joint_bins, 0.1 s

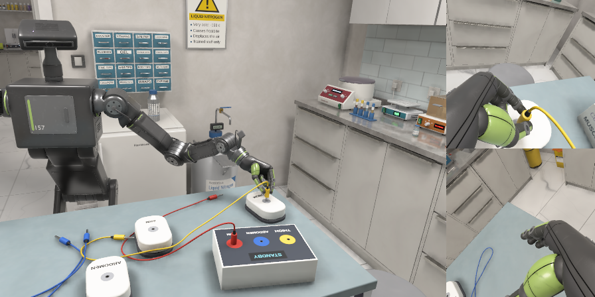R joints 104 55 -63 123 -104 90 -42, 468 -153 366, 43 69 -58, 66 -68 -32, 96, tips 15 -12 123, 21 106 124, 4 106 125, -13 107 122, -28 104 102. L joints -7 44 49 90 25 -59 80, 383 742 86, 78 6 -62, 12 -99 6, 2, tips 15 -35 124, 16 -60 126, 7 -45 64, -10 -43 57, -21 -41 52. Torso joints 409. Base. Camera 1372 429 608, -93 15 -35, 15 99 3

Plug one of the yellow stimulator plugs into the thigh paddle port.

128 128 128 128 128 128 128 255 128 128 128 128 128 128 128 128 128 128 128 128 128 128 128 128 126 127 126 127 132 128 0 129 125 126 129 131 126 128 128 127 128 128 128 128 128 128 128 128 128 128
